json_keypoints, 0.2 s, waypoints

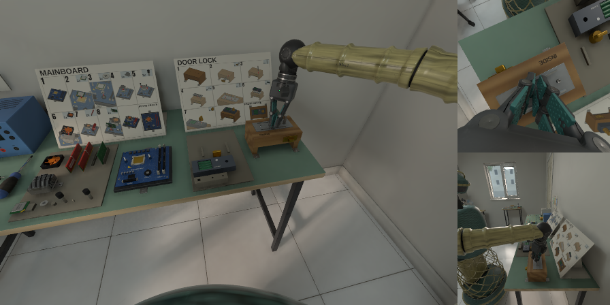R 796 -58 910, -24 10 -97, 35 94 0, 8. Camera 132 13 1343, 73 12 -68, 16 -99 0
{"arm": {"points": [825.0, -69.5, 1026.3, 790.9, -70.9, 910.4, 800.6, -45.1, 910.5]}}

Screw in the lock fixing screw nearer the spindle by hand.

{"arm": {"points": [822.0, -75.1, 1026.0, 792.7, -59.2, 910.3, 807.4, -45.7, 910.1]}}
